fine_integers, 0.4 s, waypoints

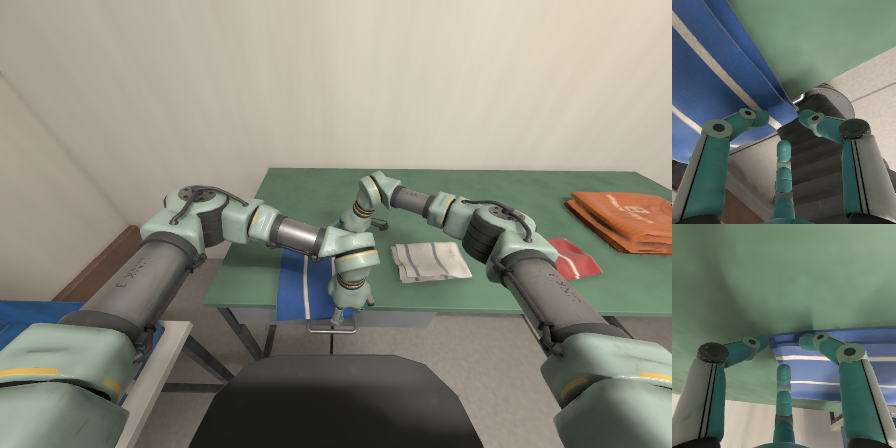R 635 -27 831, 15 31 -94, -82 58 6, 40, tips 0 -28 146, 24 14 147, -24 14 147. L 391 -26 828, 6 3 -100, -1 -100 -3, 40, tips 0 28 147, 24 -14 147, -24 -14 146. Base. Head 0 42. Camera 111 0 1377, 74 0 -67, 0 -100 0
63459,-2697,83115,-12971,25356,3036,4033,0,-2832,14643,2427,1443,14664,-2426,1387,14688,39140,-2573,82828,-31062,217,-970,3995,0,2818,14660,2398,-1407,14666,-2410,-1413,14645,0,0,0,15,7331

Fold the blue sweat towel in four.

63329,-7423,83640,-13033,25324,3082,3990,0,-2844,14643,2405,1453,14692,-2454,1409,14714,39134,-6957,83381,-31086,208,-1023,3974,0,2805,14643,2381,-1410,14671,-2426,-1428,14678,4,1,-3,18,7331
